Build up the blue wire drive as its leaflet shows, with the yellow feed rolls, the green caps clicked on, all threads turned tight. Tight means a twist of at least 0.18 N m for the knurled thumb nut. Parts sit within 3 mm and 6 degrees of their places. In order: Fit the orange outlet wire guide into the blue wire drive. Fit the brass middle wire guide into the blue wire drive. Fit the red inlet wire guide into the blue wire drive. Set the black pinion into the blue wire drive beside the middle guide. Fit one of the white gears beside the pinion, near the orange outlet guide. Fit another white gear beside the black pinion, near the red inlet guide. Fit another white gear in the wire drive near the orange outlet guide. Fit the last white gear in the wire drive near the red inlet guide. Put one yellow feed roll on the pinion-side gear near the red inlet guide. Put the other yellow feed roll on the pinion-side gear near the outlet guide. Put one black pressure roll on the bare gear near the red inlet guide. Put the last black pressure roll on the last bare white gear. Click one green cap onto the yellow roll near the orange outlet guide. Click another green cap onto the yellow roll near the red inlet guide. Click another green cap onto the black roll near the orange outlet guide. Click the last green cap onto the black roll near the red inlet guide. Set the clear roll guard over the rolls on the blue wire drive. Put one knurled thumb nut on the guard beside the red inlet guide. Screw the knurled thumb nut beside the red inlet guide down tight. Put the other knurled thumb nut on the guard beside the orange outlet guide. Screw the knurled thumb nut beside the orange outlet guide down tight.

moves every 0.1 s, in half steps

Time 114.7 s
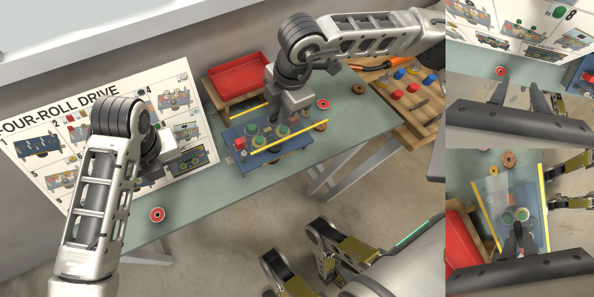C562 R528621333501600500542500409014e598577342 L463621296500600501591500541043e458586227

R476514502
R492508503
R498504502
hold
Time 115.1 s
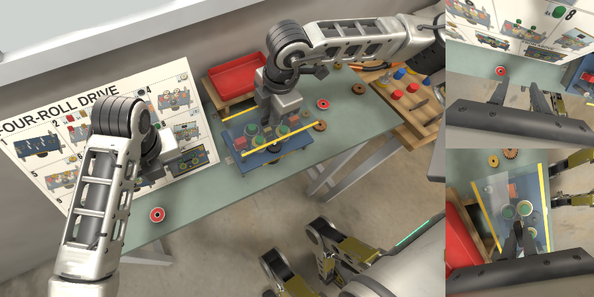C562 R525624333500600500542500409014e596579342 L463621296500600501591500541043e458586227

hold
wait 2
R500502500
R502506500
R502510500
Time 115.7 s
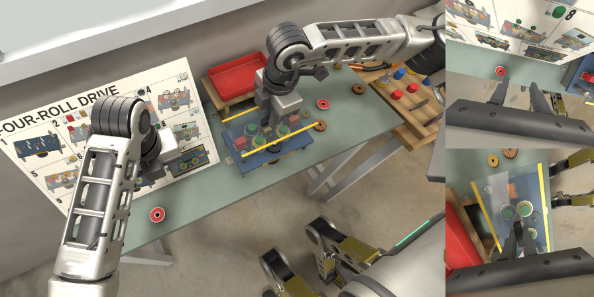C562 R525625333500600500542500409014e596579342 L463621296500600501591500541043e458586227

R500510500
R500514500
R500516500
R500512500
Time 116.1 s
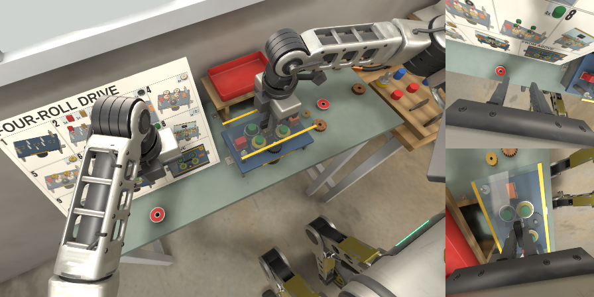C562 R525628333500600500542500409014e596580342 L463621296500600501591500541043e458586227

R500508500
hold
hold
R500502500500502500510
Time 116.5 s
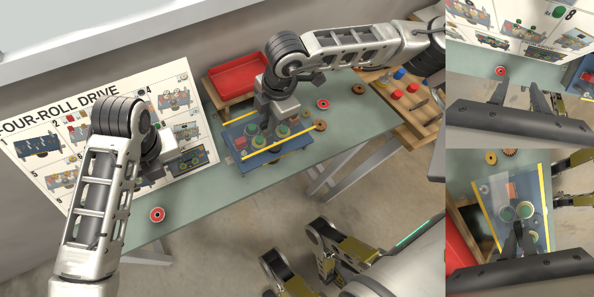C562 R525629333500600500542500409014e596581342 L463621296500600501591500541043e458586227

hold
R500502500500500500500
hold
R500498500
R500490500
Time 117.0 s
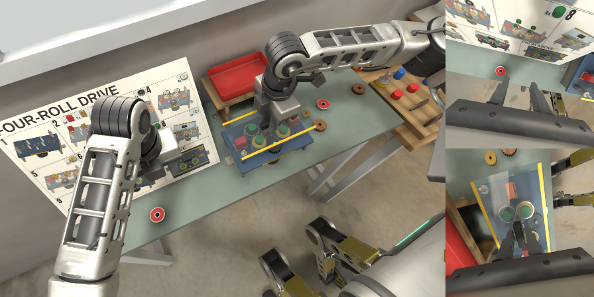C562 R525629333500600500541500409024e596581342 L463621296500600501591500541043e458586227

R502482500
R504468502500498500500
R509458507500496500503
R522460518500488500500
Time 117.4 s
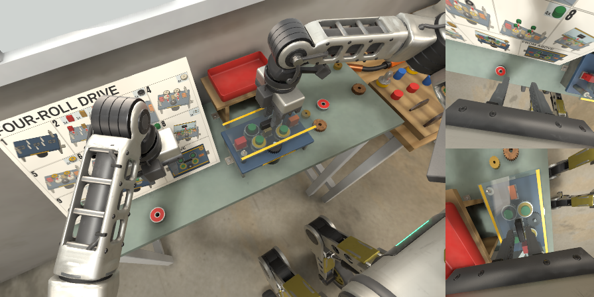C562 R525624333500600500542500409024e597578342 L463621296500600501591500541043e458586227

R541470532500478500505
R560486546500468500500e560498522
R573502555500460500503e572506525
R577514557500458500500
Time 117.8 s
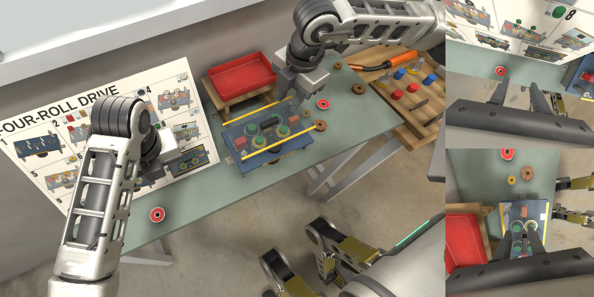C562 R538619343499600500562501422033e609578346 L463621296500600501591500541043e458586227

R577522557500460498500
R566538550500466498500 L500500500
R554556541500470500503
R543576532500476500500
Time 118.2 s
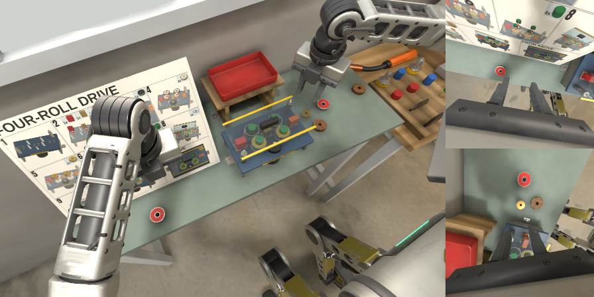C562 R552627354499600500581501441036e624584350 L463621296500600501591500541043e458587227

R532586523500484498500
R523582516500488498500
R517568512500490500500
R511546507
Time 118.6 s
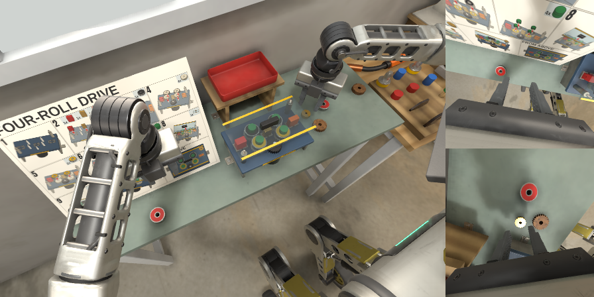C562 R558643358500600500586500450036e630593351 L463622296500600501591500541043e458587227

R506526505500498500500
R502512502
hold
hold
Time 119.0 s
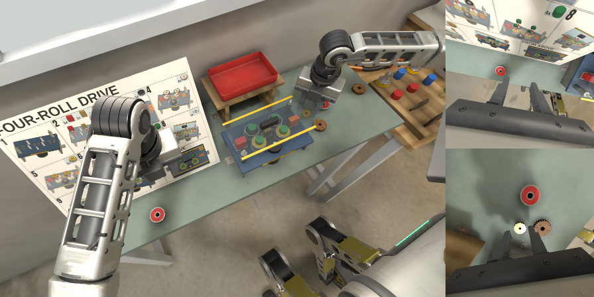C562 R559648359500600500587500451036e631595352 L463622296500600501591500541043e458587227

hold
hold
R500514500
R500528498
R500536498
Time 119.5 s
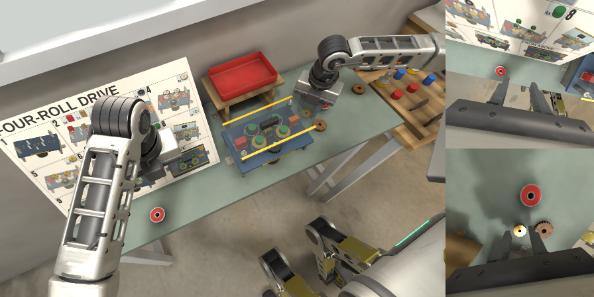C562 R559651359500600500587500451036e631596352 L463622296500600501591500541043e458587227

R500532500e502506500
R500522500
R500510500
hold
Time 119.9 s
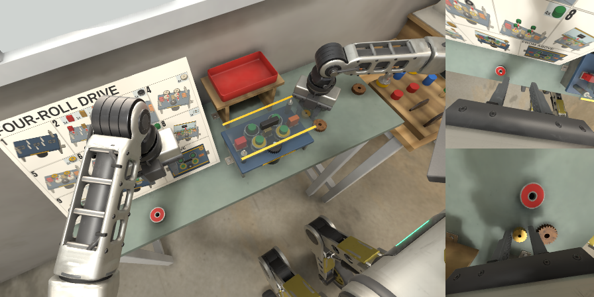C562 R559656359500600500587500451036e631597352 L463622296500600501591500541043e458586227

hold
R500500500500500500464
hold
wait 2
R500498500
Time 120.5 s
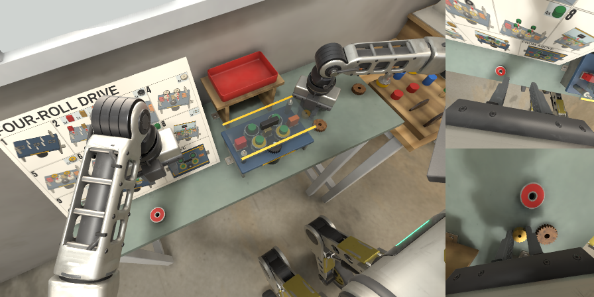C562 R559656359500600500587500451026e631597352 L463622296500600501591500541043e458587227

R500490500
R500480500
R498462498
R496442496
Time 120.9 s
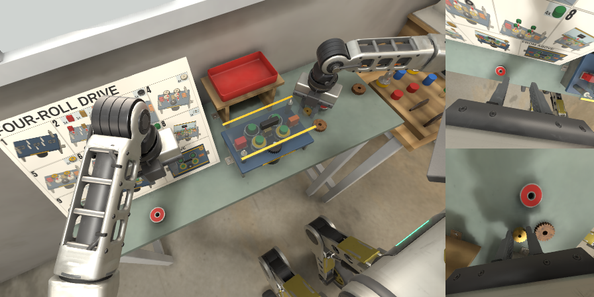C562 R559652358500600500587500451026e631596352 L463622296500600501591500541043e458587227

R489424491
R483414486
R476410480
R468410473
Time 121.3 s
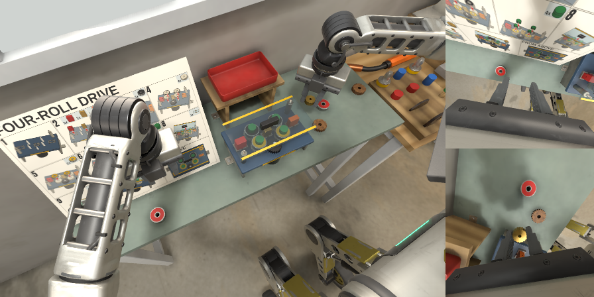C562 R555634355500600500587500451026e627588351 L463622296500600501591500541043e458586227

R455424462
R444440451
R433460442
R426474435e424470477
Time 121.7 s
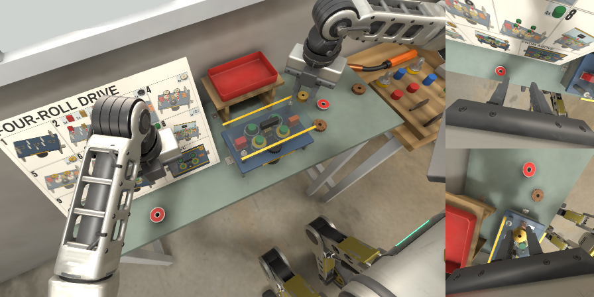C562 R544620345500600500587500451026e614580348 L463622296500600501591500541043e458586227

R420486430
R420492430
R420498430
R420502430
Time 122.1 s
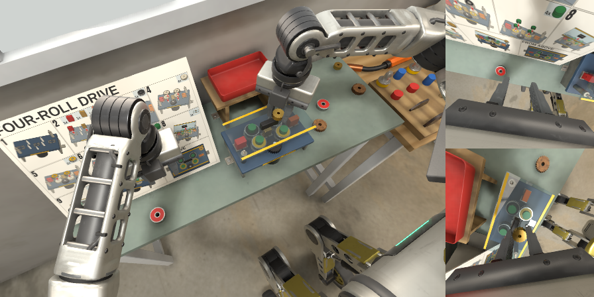C562 R526618330501600500587499451026e596577341 L463622296500600501591500541043e458587227

R422508433
R429514439
R444524451
R461528464
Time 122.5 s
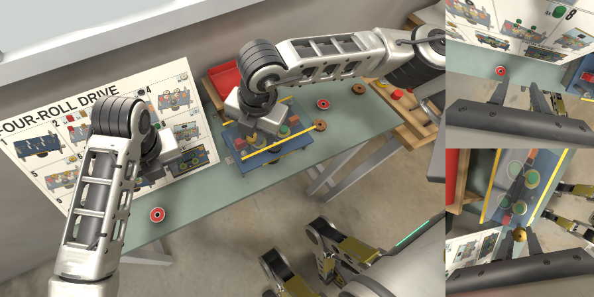C562 R512620317501600500587500451026e581577331 L463622296500600501591500541043e458587227

R480522482
R492514495
R498506500
R500502500
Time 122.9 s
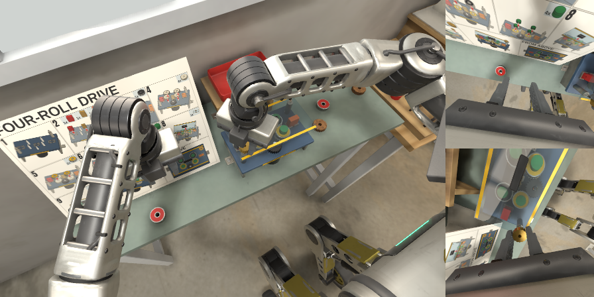C562 R508625314500600500587500451026e578579330 L463622296500600501591500541043e458587227

hold
R500500500
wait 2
R500504500
R500508498
R500510500
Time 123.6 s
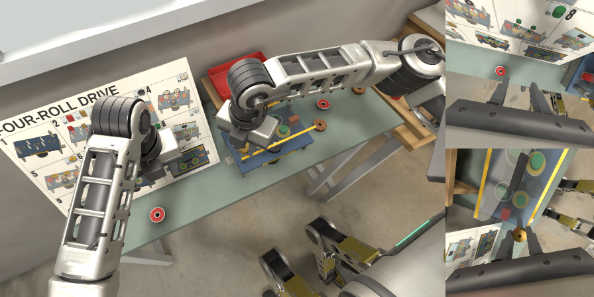C562 R508626314500600500587500451026e578580330 L463622296500600501591500541043e458587227

R500510500
R500510500
R500510500
hold
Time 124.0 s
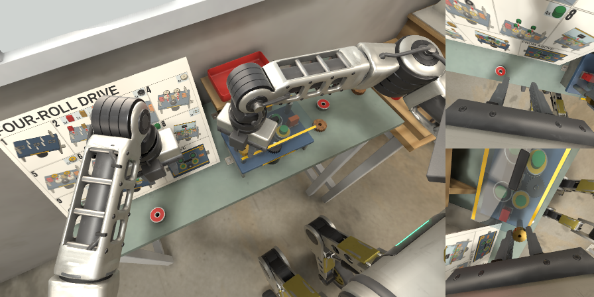C562 R508628314500600500587500451026e578581330 L463622296500600501591500541043e458587227

hold
R500504500500500500511
hold
hold
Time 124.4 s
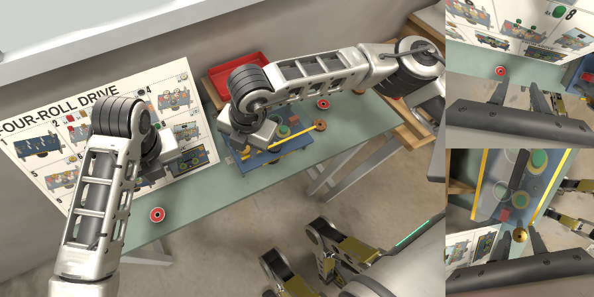C562 R508628314500600500587500451037e578581330 L463622296500600501591500541043e458587227

hold
R500494500
R500486500
R506476503500502500500
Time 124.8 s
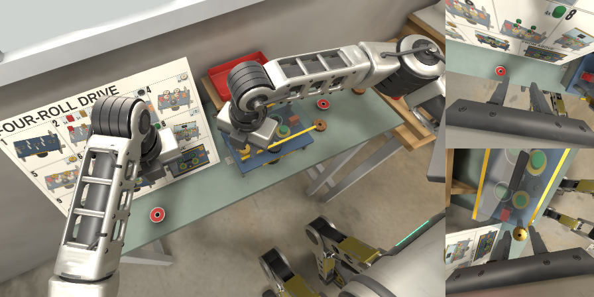C562 R508626314500600500587500451037e578580330 L463622296500600501591500541043e458587227

R519470508500504500500
R538470522500506500500 L506498503500498500500
R559476538500510500500 L518496506500496500500
R574486551500514500500 L537494513500492502500
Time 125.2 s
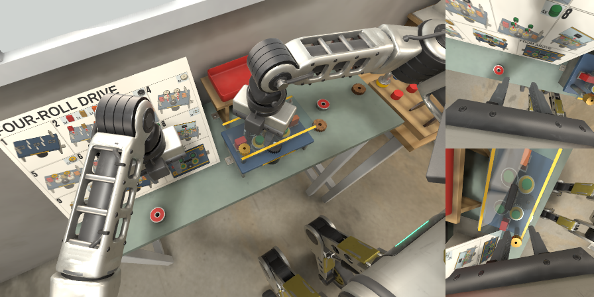C562 R516621319500600500585500447037e586577335 L465621297500600501590500543043e458586227

R583496560500514500500 L560490524500486502500
R584500566498516500500 L579488531500482500500
R584504572498516498500 L593490537500480498500e515476552
R582506574500516498503 L599494537500478498497
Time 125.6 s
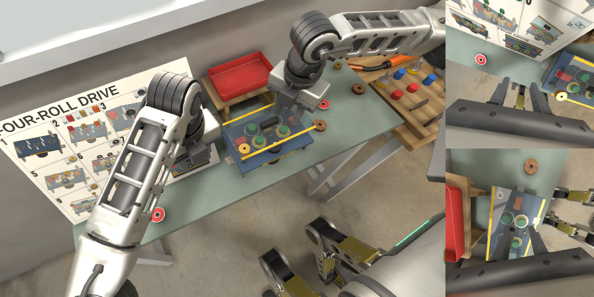C562 R536621335500600500577500436037e604578345 L484619304500600500583500556043e460583236

R579510576500516498500 L601498537500476500500
R577516575500514500500e583510518 L597502537500478500500
R575524577500514500500 L585506534500480498500
R573526577500516500500 L566508524500484498500
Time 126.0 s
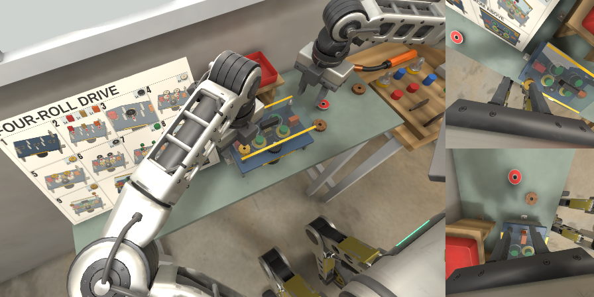C562 R553625352499600500569500427040e623581349 L504619311499600500573500568040e466579250

R569532577500516498500 L543506516500490498500
R567534578500514498500 L523504510
R567534580500514500500 L510502505500498500500
R567534580502514500500
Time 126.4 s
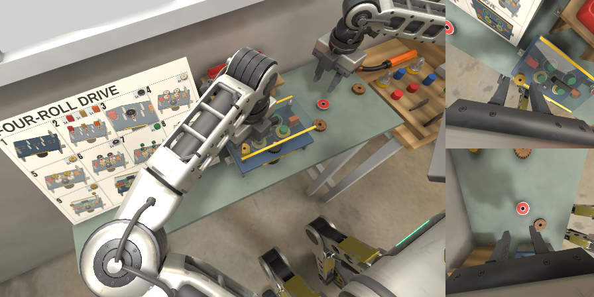C562 R568632369500600499560500420040e636587350 L508620313500600500571500571040e469578255

R565534580502514500500
R563534582500514498500 L500500500
R560534586500514498500
R558534586500514500500
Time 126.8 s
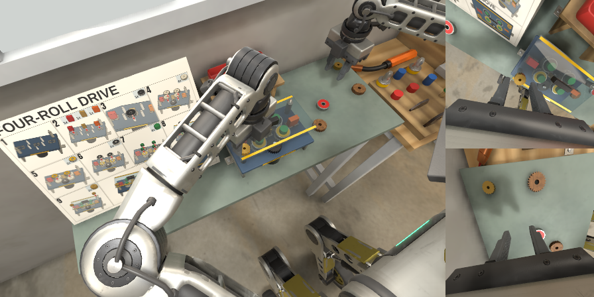C562 R582640388500600499551499414040e643591350 L508620313500600500571500571040e469578255

R558534588502514500500
R553532583502512500500
R543530576502510500500
R531524561500508500500
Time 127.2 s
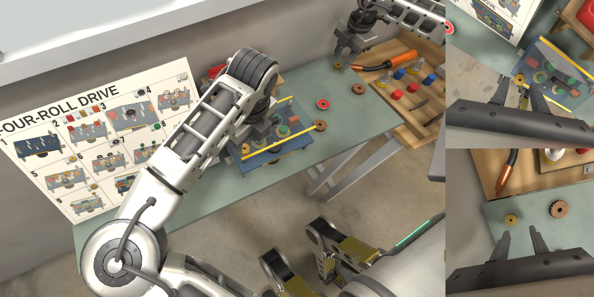C562 R593647405500600499544500410040e641595350 L508620313500600500571500571040e469578255

R518514540500506500500
R508506521
R503502510
hold
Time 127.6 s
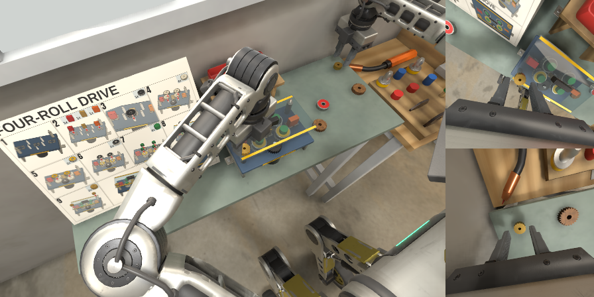C562 R595648409500600499542500409040e638596351 L508620313500600500571500571040e469578255

hold
hold
hold
R500512500 L500512500
R498526500 L500524500
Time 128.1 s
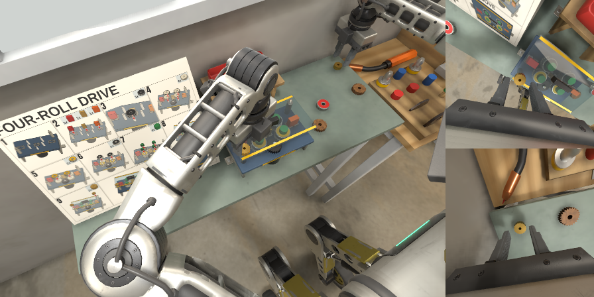C562 R595649409500600500542500409040e638596351 L508621313500600500571500571040e468579255

R498534500 L500532502
R500532500 L500532500e496508498
R500522500e500504500 L500522500
R500512498e502494498 L500510500
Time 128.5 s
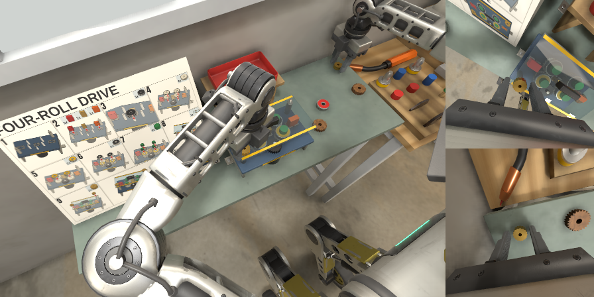C562 R595656409500600500542500409040e638599351 L508627313500600500571500571040e468580255

Re502494498
hold
hold
R500500500500500500460 L500500500502500500460
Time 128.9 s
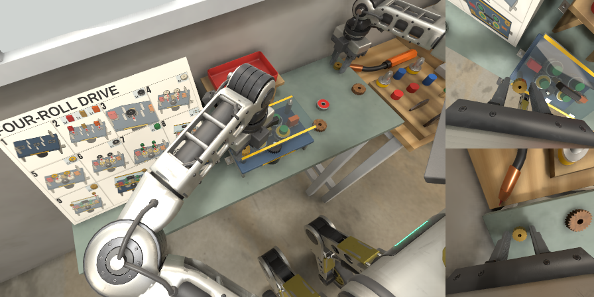C562 R595656409500600500542500409040e638598351 L508628313500600500571500571040e468581255

hold
L500500500500500500500
hold
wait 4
R498492498
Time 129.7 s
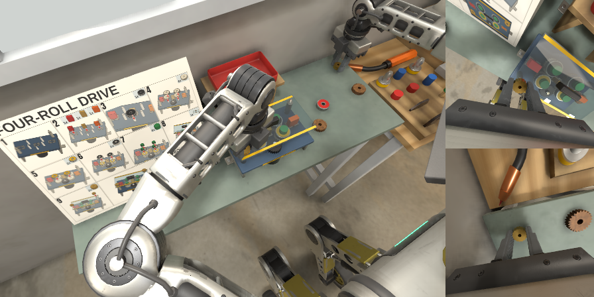C562 R595656409500600500542500409026e638598351 L508628313500600500571500571026e468581255

R495482493500496500500
R484468482500486500500
R471458469500476500500
R454450454500466500500
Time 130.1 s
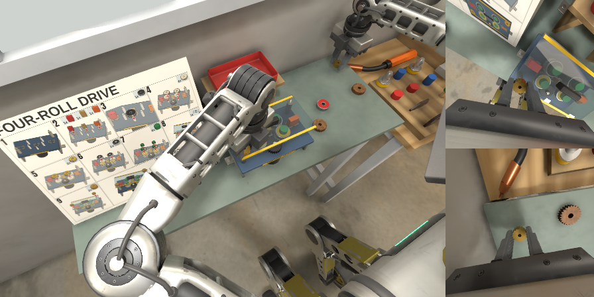C562 R591650405500600500551500414026e639595351 L508628313500600500571500571026e468581255

R443450439500456500500
R436450432500450500500
R434452430500448500500
R432456428498448500500
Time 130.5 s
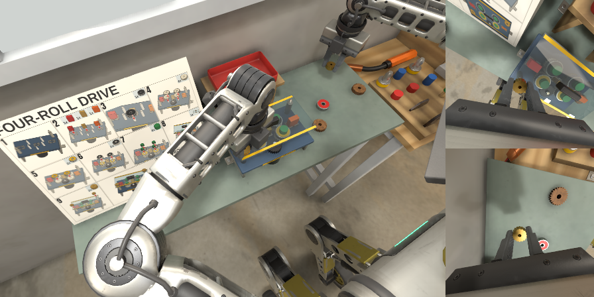C562 R578639391500600501578500438026e637591350 L508628313500600500571500571026e468581255

R432458430498446500500
R432462428498446500500
R430462427500446500500
R430464427500446500500
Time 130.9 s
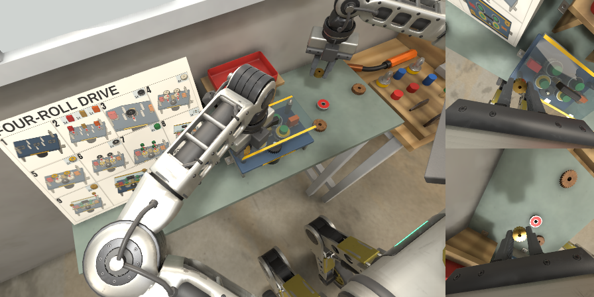C562 R563630375500600500597500474026e630587350 L508628313499600500571500571026e468581255

R431466425500446500500
R430472427500446500500
R432476430500448500500
R445488441498456500500
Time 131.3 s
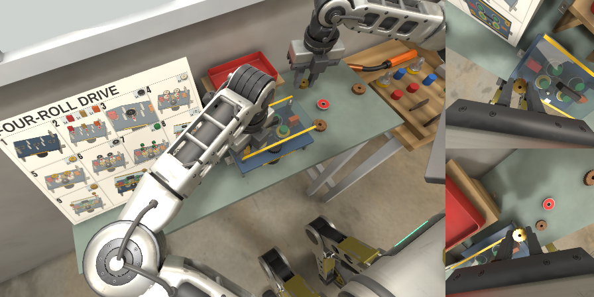C562 R549624361500600500599500510026e618583349 L508628313500600500571500571026e468581255

R458498456498468500500
R474506474500482500500
R489508487500492502500
R498506498500496502500
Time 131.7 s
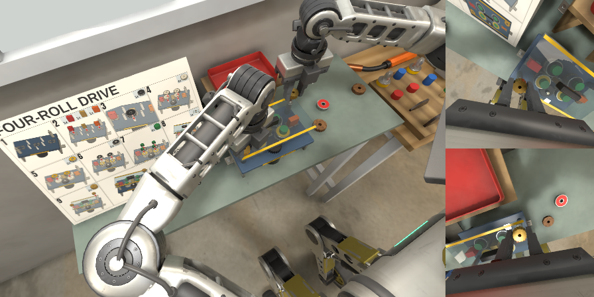C562 R541624352500600500595500531026e612583348 L508628313500600500571500571026e468581255

R500502500
hold
hold
R500500500
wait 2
R500504500
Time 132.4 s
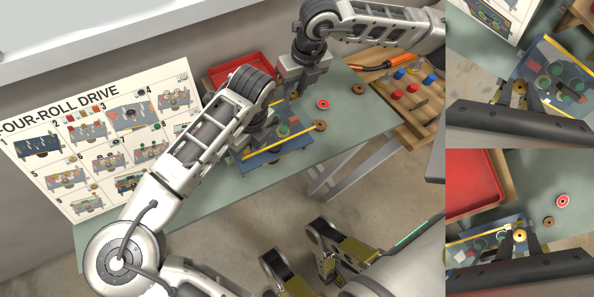C562 R541625352500600500595500532026e612584348 L508628313500600500571500571026e468581255

R500508500
R500510500
R500510500
R500510500
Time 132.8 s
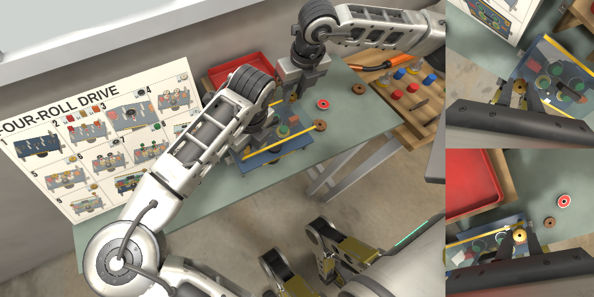C562 R541627352500600500595500532026e612585349 L508628313500600500571500571026e468581255

R500510500
hold
hold
R498502500500544500500e502488498
R498502500500588500500 L500500500500508500500
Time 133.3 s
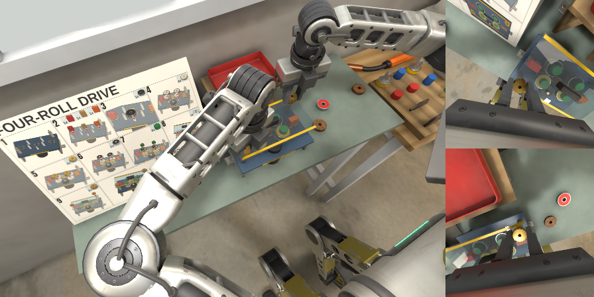C562 R541627352500600500598500520026e612584349 L508628313499600500571500571026e468581255

R498502500500604500500 L500500500500544500500
R498502500500604500500 L500500500498582500500
R498502500500604500500 L500500500498600500500
R498502500500604500500 L500500500498604500500e500508504
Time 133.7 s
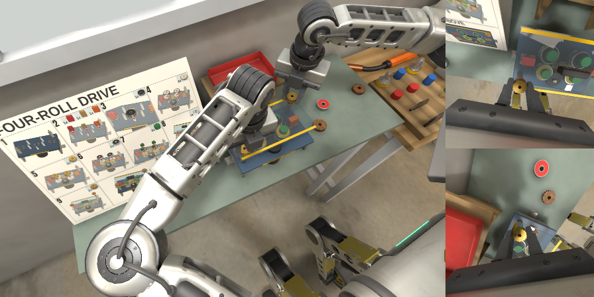C562 R541628352500600500583500445026e612582348 L508628313500600500596500527026e467584255

R498502500500606502500 L500500500500604502500
R498502500500606502500 L500500500500604502500
R500502500500604500500 L500500500498606502500
R500502500500604500500 L502500500498606502500e502504504
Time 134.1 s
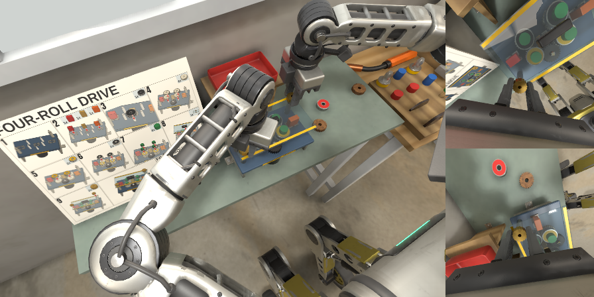C562 R541628352500600500528500404026e613580348 L508628313500600500591500459026e467586256

R500502500500604500500e501482494 L502500500500604500500
R500502500500604500500 L502500500500604500500
R500502500500606500500 L502500500500604500500
R500502500500606500500 L502500500500604500500
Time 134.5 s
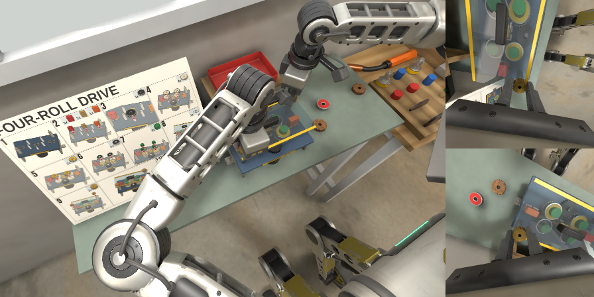C562 R541628352500600500452500412026e613577347 L508628313500600500535500406026e467588256

R500502500500604500500 L502500500498606500500
R500502500500604500500 L502500500498606502500e500504502
R500502500500604500500 L502500500500604500500
R500502500500604500500 L502500498500604500500e500488496
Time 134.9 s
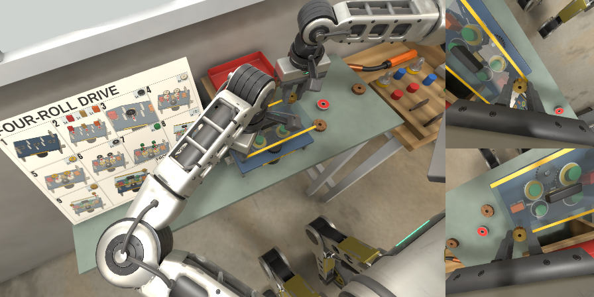C562 R541628352500600500402500482026e613575346 L508628314499600500450500414026e467590257

R500502500500606500500 L502500498498604500500
R500502500500606500500 L502500498498604500500e500500500
R500502500500604500500 L502500498498606500500
R500502500500604500500 L502500498498606500500
